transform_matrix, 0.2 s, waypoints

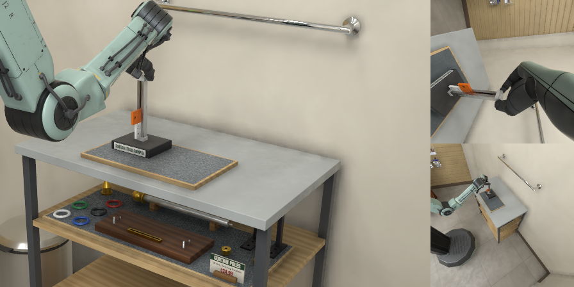R 619 416 209, 65 36 -67, -41 91 9, 10, tips 18 37 149, 21 77 149, 8 54 76, -14 52 67. Camera -107 -873 551, 56 76 -33, 81 -58 5
matrix: -0.641 -0.415 0.646 0.619 -0.220 0.906 0.363 0.416 -0.736 0.090 -0.672 0.209; gripper: 0.010; thumb: 0.018 0.037 0.149; index: 0.021 0.077 0.149; middle: 0.008 0.054 0.076; ring: -0.014 0.052 0.067

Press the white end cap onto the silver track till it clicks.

matrix: -0.640 -0.412 0.648 0.619 -0.215 0.906 0.364 0.416 -0.737 0.094 -0.669 0.193; gripper: 0.000; thumb: 0.022 0.056 0.142; index: 0.024 0.058 0.143
